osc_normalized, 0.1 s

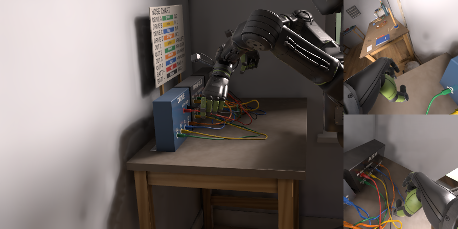R 429 -321 187, 25 1 -97, 1 -100 -1, 26, tips 16 19 107, 17 75 108, 6 43 74, -10 40 66, -21 39 60. L 469 212 138, 23 0 -97, 1 -100 1, 26, tips 16 -19 106, 16 -75 108, 6 -43 74, -10 -40 66, -22 -40 59. Base. Camera 137 1486 504, 32 -91 -26, -95 -31 -7

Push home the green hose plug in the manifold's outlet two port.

[0.000, -0.004, 0.001, 0.000, 0.000, 0.000, 0.46, 0.000, 0.000, 0.000, 0.000, 0.000, 0.000, 0.000, 0.000, 0.000, 0.000, 0.000, 0.000, 0.000, 0.000, 0.000, 0.000, 0.000, 0.000, 0.000, 0.000, 0.000, 0.46, 0.000, 0.000, 0.000, 0.000, 0.000, 0.000, 0.000, 0.000, 0.000, 0.000, 0.000, 0.000, 0.000, 0.000, 0.000, 0.000, 0.000, 0.000]
